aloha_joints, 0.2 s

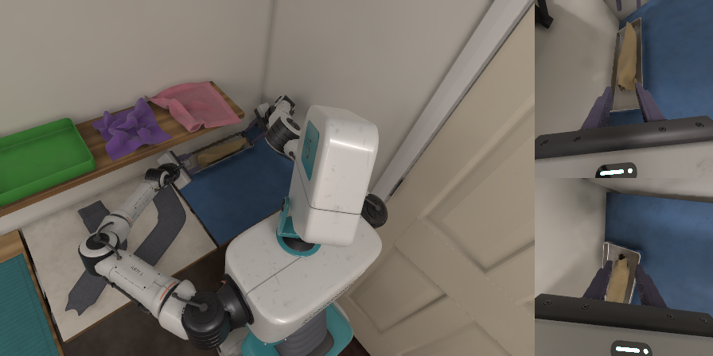R joints 109 -17 127 75 -86 -59 25, 662 -306 87, 45 18 -87, -88 -3 -47, 46. L joints 81 28 -97 77 -84 21 -50, 654 -24 80, 48 -69 -54, -85 -19 -50, 47. Torso joints 293. Base. Camera -114 309 1020, 45 -44 -77, -58 -80 12
[1.408, 0.481, -1.692, 1.343, -1.468, 0.361, -0.870, 0.36, 1.902, -0.301, 2.222, 1.312, -1.498, -1.024, 0.435, 0.36, 0.293, 0.000, 0.000, 0.000]

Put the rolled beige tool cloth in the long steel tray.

[1.490, 0.574, -1.796, 1.571, -1.776, 0.309, -0.481, 0.47, 1.920, -0.325, 2.145, 1.322, -1.635, -1.109, 0.534, 0.47, 0.293, 0.000, 0.000, 0.000]
